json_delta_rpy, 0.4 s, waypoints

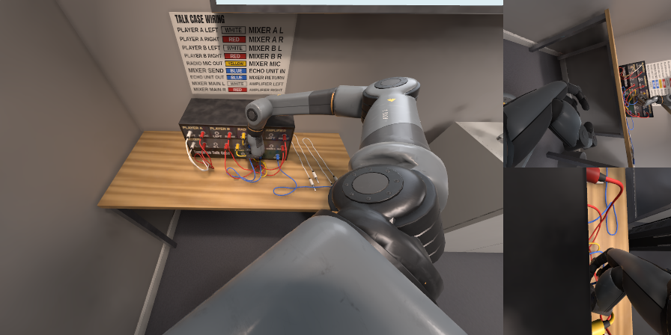R 538 -325 898, 60 23 -77, -78 -6 -62, 0, tips 14 39 107, 24 52 109, 6 45 63, -14 43 56. L 82 145 738, 21 -96 20, -87 -9 49, 12, tips 17 -26 108, 26 -66 109, 6 -44 75, -13 -40 67. Base. Head -35 52. Camera 108 -41 1443, 50 -36 -79, -58 -82 0

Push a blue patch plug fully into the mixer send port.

{"right": {"position": {"x": 11.5, "y": -9.1, "z": 0.3}, "rotation": {"roll": -0.1, "pitch": -1.0, "yaw": -0.6}, "thumb": {"thumb_x": 5.3, "thumb_y": 10.9, "thumb_z": -5.7}, "index": {"index_x": -1.0, "index_y": -13.4, "index_z": -8.9}, "middle": {"middle_x": 0.0, "middle_y": 0.0, "middle_z": -0.1}, "ring": {"ring_x": 0.0, "ring_y": 0.0, "ring_z": -0.1}}, "left": {"position": {"x": 1.7, "y": -1.2, "z": 0.1}, "rotation": {"roll": 0.1, "pitch": 0.2, "yaw": 0.0}, "thumb": {"thumb_x": -0.1, "thumb_y": 0.2, "thumb_z": -0.4}, "index": {"index_x": 0.5, "index_y": -0.8, "index_z": 0.0}, "middle": {"middle_x": 0.0, "middle_y": 0.0, "middle_z": 0.1}, "ring": {"ring_x": 0.0, "ring_y": 0.0, "ring_z": -0.1}}, "base": {"forward": 0.1, "left": 0.0, "turn_left": 0.0}}
